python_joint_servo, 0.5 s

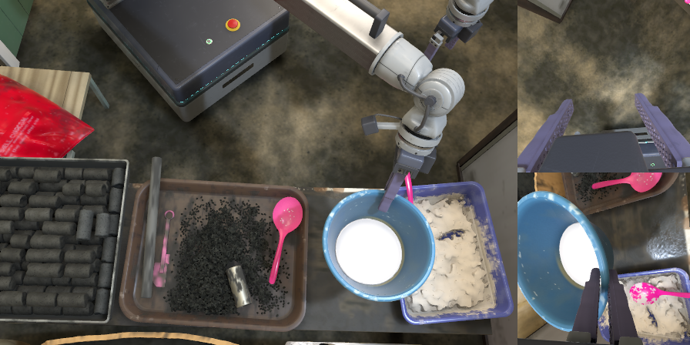R joints -7 226 226 -29 -78 -20, 958 -166 233, 26 -44 -86, -43 75 -51, 9. L joints 0 156 188 0 -90 0, 794 170 199, 0 0 -100, 0 -100 0, 80. Torso joints 399. Camera 989 -497 1063, -26 21 -94, 64 77 0
right.servo_j([-0.128, 0.226, 0.226, -0.501, -1.368, -0.342])
right.gripper.move(0.009)
left.servo_j([-0.001, 0.156, 0.188, -0.001, -1.571, 0.001])
left.gripper.move(0.080)
torso.move(0.399)

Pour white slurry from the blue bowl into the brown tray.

right.servo_j([-0.127, 0.223, 0.223, -0.506, -1.377, -0.333])
right.gripper.move(0.000)
